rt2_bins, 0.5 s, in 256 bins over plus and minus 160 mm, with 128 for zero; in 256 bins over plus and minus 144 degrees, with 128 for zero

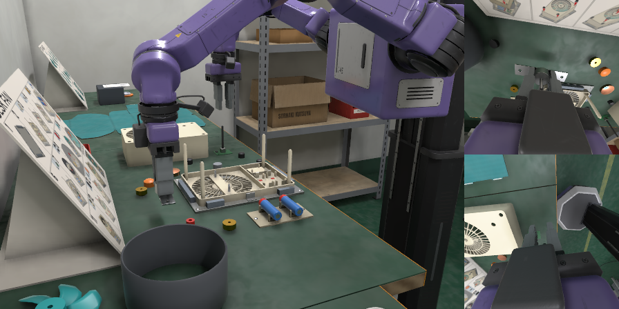R 428 -199 917, 0 0 -100, -97 -26 0, 22. L 615 274 875, 1 0 -100, 15 -99 0, 29. Base. Camera 606 964 1163, -16 -93 -32, -98 17 -1

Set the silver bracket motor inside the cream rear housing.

0 128 128 128 128 128 128 195 82 84 160 128 128 129 255 128 128 128
